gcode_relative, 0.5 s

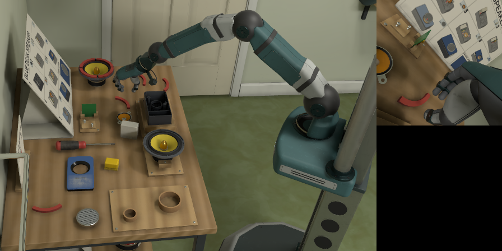R 762 -19 66, 8 -26 -96, 95 32 -1, 29, tips 15 23 124, 21 66 125, 4 67 125. Base. Camera 38 1463 1278, 23 -74 -64, -92 -38 10

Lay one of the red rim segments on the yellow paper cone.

G91 G1 X0.1 Y-0.3 Z-12.4 A-0.1 B-0.2 C-0.4 S29.0
M100 (thumb) -0.2 -6.4 1.7
M100 (index) 0.0 9.0 1.8
M100 (middle) 0.0 4.6 1.3
